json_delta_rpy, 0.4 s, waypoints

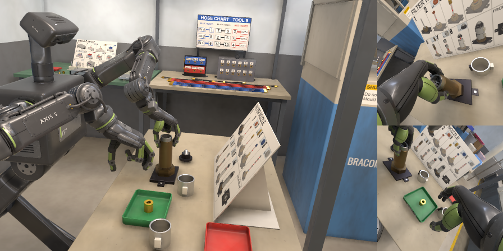R 375 -230 177, 0 0 -100, 92 38 0, 69, tips 15 5 124, 24 88 125, 7 89 125, -10 40 66, -21 39 60. L 431 39 133, 0 -1 -100, -85 -53 0, 41, tips 16 -19 124, 24 -74 125, 6 -75 125, -10 -43 57, -21 -42 52. Base. Camera 581 -942 572, -7 94 -35, 99 10 6

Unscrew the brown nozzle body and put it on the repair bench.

{"right": {"position": {"x": -0.1, "y": 0.3, "z": -0.1}, "grip": 0.71, "thumb": {"thumb_x": -0.1, "thumb_y": -0.1, "thumb_z": -0.1}, "index": {"index_x": 0.0, "index_y": 0.5, "index_z": 0.0}, "middle": {"middle_x": 0.0, "middle_y": 0.5, "middle_z": -0.1}, "ring": {"ring_x": -0.1, "ring_y": -0.3, "ring_z": -0.4}, "little": {"little_x": 0.4, "little_y": 0.4, "little_z": -0.5}}, "left": {"position": {"x": -0.7, "y": 1.2, "z": -1.1}, "rotation": {"roll": 0.3, "pitch": -0.2, "yaw": 55.7}, "grip": 0.27, "thumb": {"thumb_x": 0.2, "thumb_y": -11.4, "thumb_z": -2.0}, "index": {"index_x": -1.5, "index_y": 7.5, "index_z": -0.9}, "middle": {"middle_x": -0.5, "middle_y": 7.5, "middle_z": -2.0}, "ring": {"ring_x": -0.1, "ring_y": -0.1, "ring_z": -0.3}, "little": {"little_x": -0.5, "little_y": -0.3, "little_z": -1.1}}, "base": {"forward": 0.1, "left": 0.0, "turn_left": 0.0}}
